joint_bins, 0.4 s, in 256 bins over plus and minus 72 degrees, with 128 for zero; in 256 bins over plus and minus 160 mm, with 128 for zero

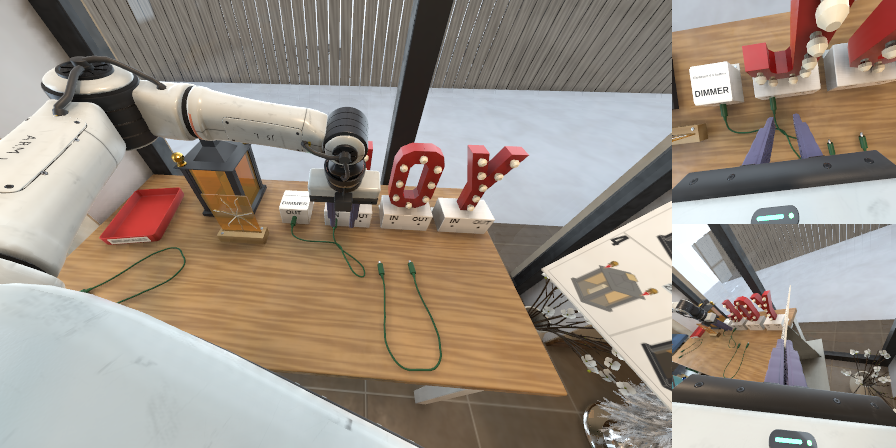R joints 86 90 -68 64 -40 88 -35, 462 -522 302, 54 68 -50, 47 -73 -49, 3. L joints 98 34 -101 106 -101 82 -89, 496 151 83, 25 9 -97, 31 -95 -1, 34. Torso joints 280. Base. Head 21 48. Camera 143 29 488, 62 24 -74, 37 -93 0

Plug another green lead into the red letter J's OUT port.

128 128 128 128 128 128 128 0 127 104 132 127 131 135 154 69 128 128 128 128 128 128
